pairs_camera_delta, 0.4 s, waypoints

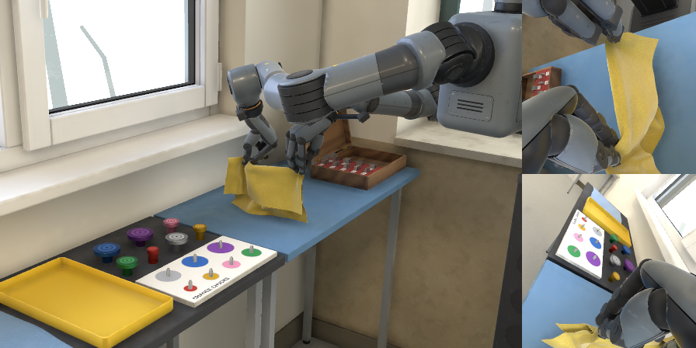R 97 -14 1631, -18 93 32, -77 7 -63, 0, tips 15 38 124, 23 46 124, 6 48 125, -14 43 56. L -26 -31 1718, -41 77 48, -90 -29 -32, 0, tips 14 -37 124, 23 -47 124, 6 -46 124, -14 -43 56. Base. Camera 618, 3 -95 -30

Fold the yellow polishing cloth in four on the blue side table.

R: position x=+32 y=+21 z=+43 rotation rx=-4.2 ry=-0.3 rz=+0.6 thumb thumb_x=+8 thumb_y=+41 thumb_z=-22 index index_x=-1 index_y=-19 index_z=-10 middle middle_x=+0 middle_y=-20 middle_z=-13 ring ring_x=+0 ring_y=+0 ring_z=+0 | L: position x=+34 y=+13 z=+41 rotation rx=+0.1 ry=+3.0 rz=+1.1 thumb thumb_x=+9 thumb_y=-44 thumb_z=-24 index index_x=-2 index_y=+21 index_z=-11 middle middle_x=+0 middle_y=+18 middle_z=-12 ring ring_x=+0 ring_y=+0 ring_z=+0 | base forward=+0 left=+0 turn_left=+0.0
